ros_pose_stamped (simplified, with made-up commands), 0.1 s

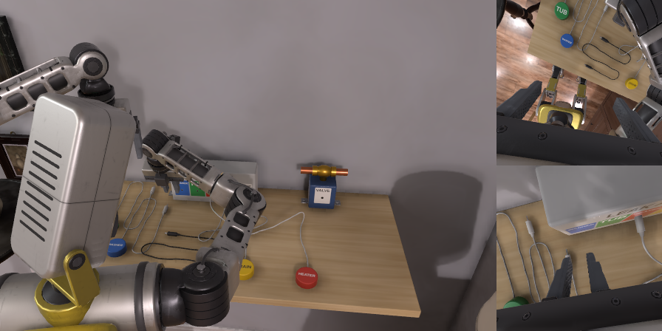R 552 -120 971, 33 -8 -94, -22 -98 0, 23. L 340 -32 1232, 0 0 -100, 0 -100 0, 110. Base. Camera -438 -265 1698, 83 -7 -56, -10 -99 -2
right_pose: {position: {x: 0.5519, y: -0.1203, z: 0.9710}, orientation: {x: 0.979, y: -0.107, z: 0.172, w: 0.021}}
right_gripper: {position: 0.0232}
left_pose: {position: {x: 0.3398, y: -0.0325, z: 1.2316}, orientation: {x: 1.000, y: 0.000, z: 0.000, w: 0.000}}
left_gripper: {position: 0.1100}
base: {forward: 0.0000, left: 0.0000, turn_left: 0.000}

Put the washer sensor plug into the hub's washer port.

right_pose: {position: {x: 0.5515, y: -0.0927, z: 0.9550}, orientation: {x: 0.979, y: -0.107, z: 0.172, w: 0.019}}
left_pose: {position: {x: 0.3398, y: -0.0328, z: 1.2317}, orientation: {x: 1.000, y: 0.000, z: 0.000, w: 0.000}}
base: {forward: 0.0002, left: 0.0000, turn_left: 0.000}
